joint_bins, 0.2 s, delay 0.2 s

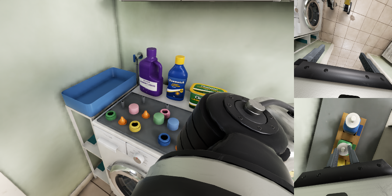R joints 104 141 -84 41 -124 79 53, -304 -735 129, -30 -16 -94, -45 89 -1, 30. L joints 152 29 -120 90 -39 97 -130, 379 140 451, 0 0 -100, 0 100 0, 110. Torso joints 472. Base. Head -63 34. Camera 80 -79 513, 37 -74 -56, -89 -45 0

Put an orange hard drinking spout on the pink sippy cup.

124 134 131 155 132 143 142 69 128 127 128 128 128 128 128 255 128 128 128 128 128 128
